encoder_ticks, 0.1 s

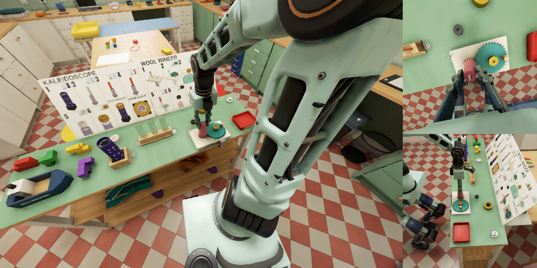R joints 34 11 41 122 -9 50 0, 407 26 871, 0 0 -100, 22 -98 0, 33. Torso joints 224. Camera -7 120 1352, 59 -12 -80, -20 -98 0
2430,2172,2514,3431,1941,2620,2049,33,224

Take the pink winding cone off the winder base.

2436,2158,2517,3423,1954,2638,2036,24,224
